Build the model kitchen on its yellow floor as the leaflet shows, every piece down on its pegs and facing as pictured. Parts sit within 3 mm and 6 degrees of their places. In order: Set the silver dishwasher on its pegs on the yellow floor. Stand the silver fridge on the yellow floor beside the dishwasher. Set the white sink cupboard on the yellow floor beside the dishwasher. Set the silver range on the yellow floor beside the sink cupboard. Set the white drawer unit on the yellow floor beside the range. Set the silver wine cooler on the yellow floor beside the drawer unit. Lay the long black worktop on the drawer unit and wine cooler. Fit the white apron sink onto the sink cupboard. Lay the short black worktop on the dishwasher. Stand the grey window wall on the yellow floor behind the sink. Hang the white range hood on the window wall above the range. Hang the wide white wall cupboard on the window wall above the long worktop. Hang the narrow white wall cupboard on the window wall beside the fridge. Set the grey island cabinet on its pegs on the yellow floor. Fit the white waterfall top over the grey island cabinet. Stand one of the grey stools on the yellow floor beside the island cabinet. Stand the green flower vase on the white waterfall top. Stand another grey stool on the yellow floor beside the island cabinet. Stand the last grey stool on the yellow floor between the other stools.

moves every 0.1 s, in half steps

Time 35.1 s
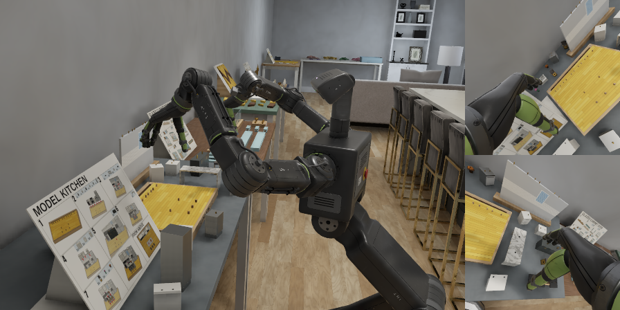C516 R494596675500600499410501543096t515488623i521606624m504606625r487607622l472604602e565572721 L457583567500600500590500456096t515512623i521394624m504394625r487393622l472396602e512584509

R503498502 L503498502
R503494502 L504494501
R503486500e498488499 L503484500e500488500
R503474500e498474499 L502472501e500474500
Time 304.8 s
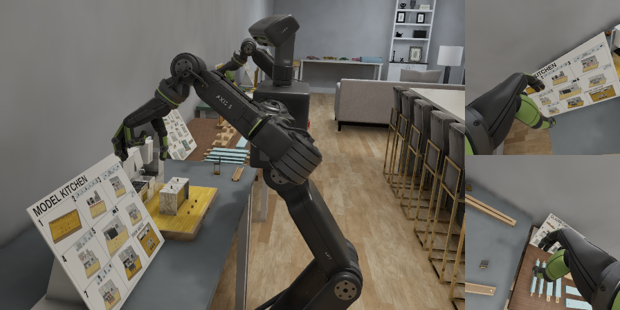C516 R493568744500600500406500533043t515518624i524575626m506576625r490540566l478539559e575568739 L453570498500600500600500501071t515497625i524410625m506410626r490460566l478461560e536564478

hold
hold
hold
hold
R489504492500498500500
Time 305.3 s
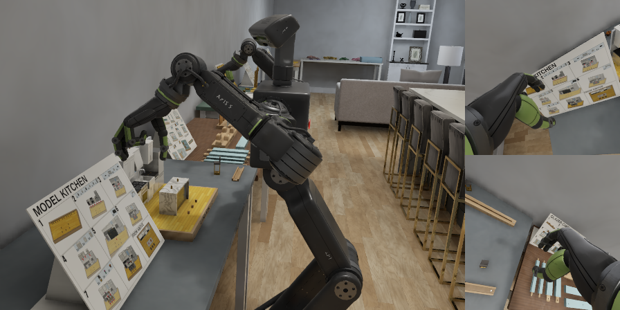C516 R493568744500600500405500533043t515518624i524575626m506576625r490540566l478539559e575568739 L453570498500600500600500501071t515497625i524410625m506410626r490460566l478461560e536564478

R475510480500494500500
R454520465500488500500
R434530451500484500500
R419536438500480500500
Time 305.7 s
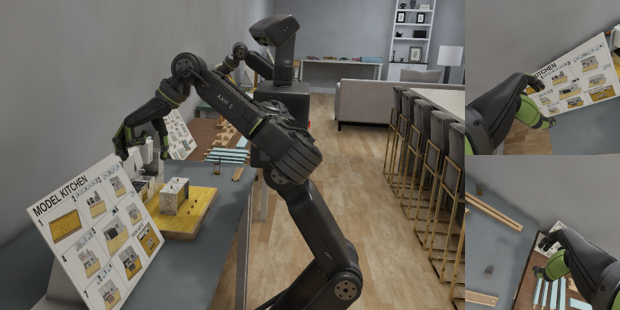C516 R481574735500600500403500523043t515518624i524575626m506576625r490540566l478539559e570565740 L453570498500600500600500501071t515497625i524410625m506410626r490460566l478461560e536564478

R408542429500478500500
R403544425500478500500
R405544426499478502500
R405542426499476502500
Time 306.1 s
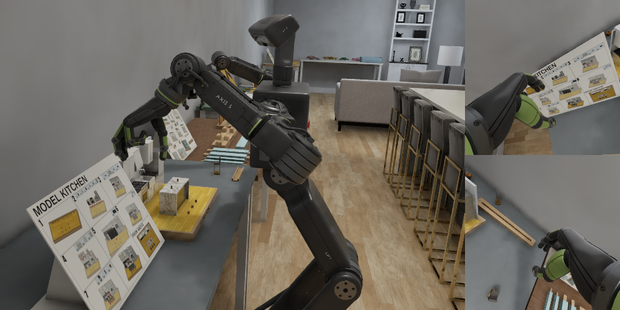C516 R461584719500600500400500506043t515518624i524575626m506576625r490540566l478539559e555560744 L452570498500600500600500501071t515497625i524410625m506410626r490460566l478461560e536564478

R405542426499476502500
R405542426499476502500
R405544426499476502500e400486489
R405544426499478502500
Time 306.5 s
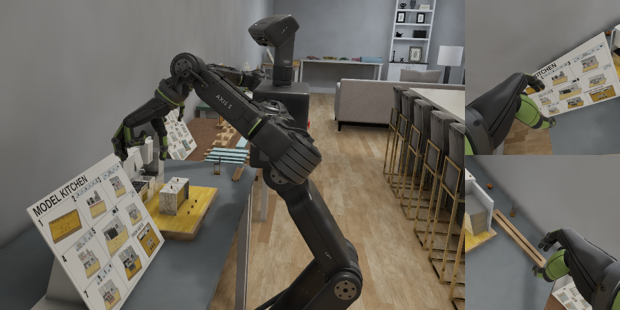C516 R440594702501600500401501488043t515518624i524575626m506576625r490540566l478539559e533557743 L452570498500600500600500501071t515497625i524410625m506410626r490460566l478461560e536564478

R405540429500478503500
R405542429502478501500
R404542428500476503500
R405542426500476503500
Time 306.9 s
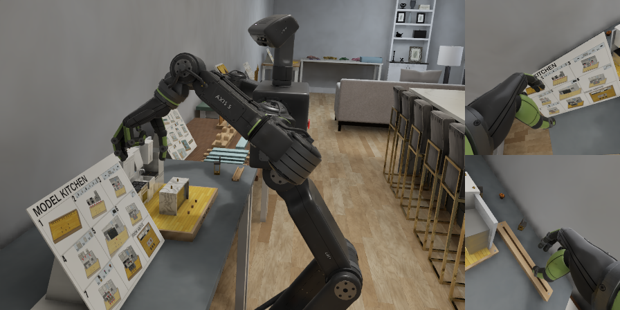C516 R419604686501600500404501470043t515518624i524575626m506576625r490540566l478539559e509558735 L452570498500600500600500501071t515497625i524410625m506410626r490460566l478461560e536564478

R407542430499478502500
R404542428499478502500
R404540428500478503500e406518418
R409542432500478503500
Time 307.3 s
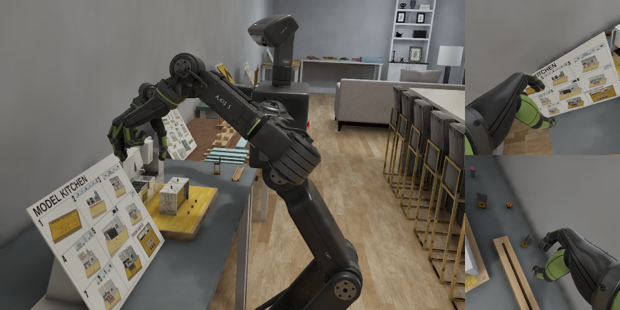C516 R398613669501600500411501454043t515518624i524575626m506576625r490540566l478539559e488562720 L452570498500600500600500501071t515497625i524410625m506410626r490460566l478461560e536564478

R414544438500480503500
R429550448500482503500
R447552463500488503500
R471548482500494503500
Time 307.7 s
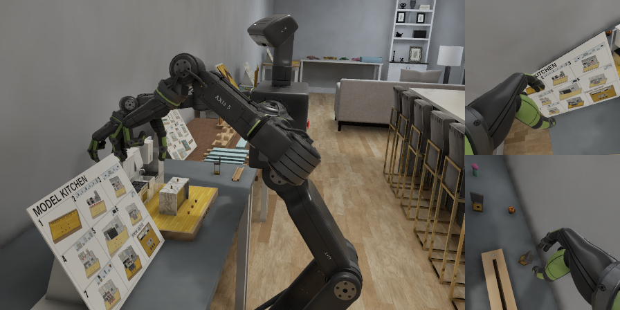C516 R384625658501600500417501444043t515518624i524575626m506576625r490540566l478539559e475570700 L452570497500600500600500501071t515497625i524410625m506410626r490460566l478461560e536564478

R489540495
R499524502
R500510503
hold
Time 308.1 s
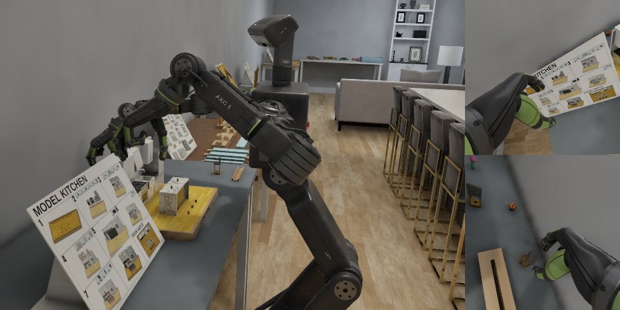C516 R383630658500600500417500444043t515518624i524575626m506576625r490540566l478539559e474574696 L452570498500600500600500501071t515497625i524410625m506410626r490460566l478461560e536564478

R502500501500498500500
R502498501
hold
hold
hold
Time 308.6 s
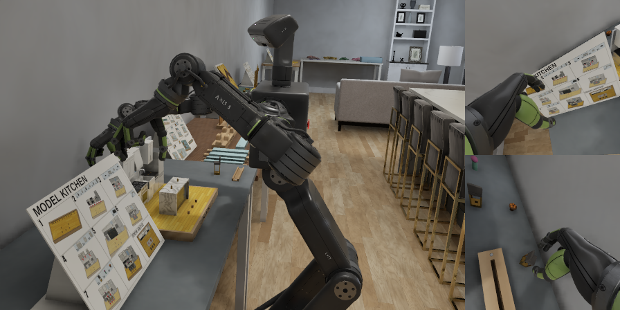C516 R383630657500600500418500443043t515518624i524575626m506576625r490540566l478539559e474574696 L452570497500600500600500501071t515497625i524410625m506410626r490460566l478461560e536564478

R505496503
R507494505
hold
hold
